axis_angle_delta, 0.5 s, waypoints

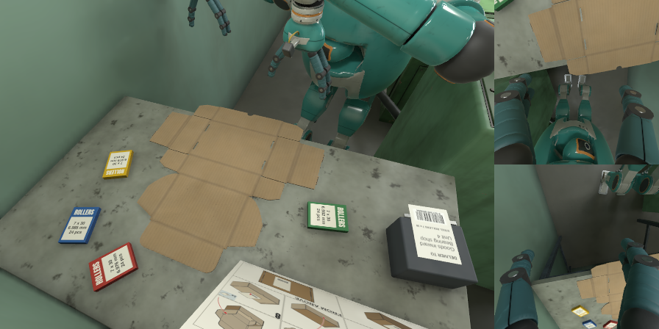R 302 -414 982, 2 4 -100, -9 100 3, 126, tips 0 -75 146, 12 74 147, -12 74 147. L 440 2 1003, 0 0 -100, 0 -100 0, 126, tips 0 75 145, 12 -74 147, -12 -74 147. Base. Camera 920 217 1378, -45 -37 -81, -58 81 -5

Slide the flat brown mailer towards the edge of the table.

right position: 5.6 0.8 -2.5; rotation: 0.24 -0.26 0.93 29.5
left position: 0.0 0.0 0.0
base: 0.0 0.0 0.0
